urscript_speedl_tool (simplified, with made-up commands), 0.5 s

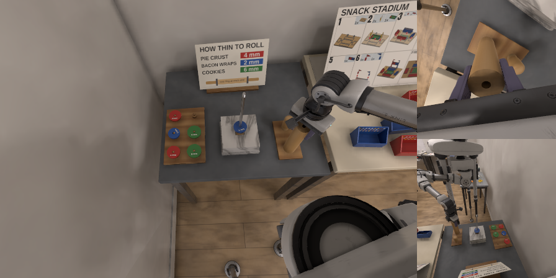R 258 652 321, 0 100 0, -68 0 73, 45. Camera 809, -7 90 42, 100 8 0

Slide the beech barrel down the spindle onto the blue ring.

speedl(in_tool([0.001, 0.003, -0.064, 0.00, 0.00, 0.04]), a=5)
rq_move(170)
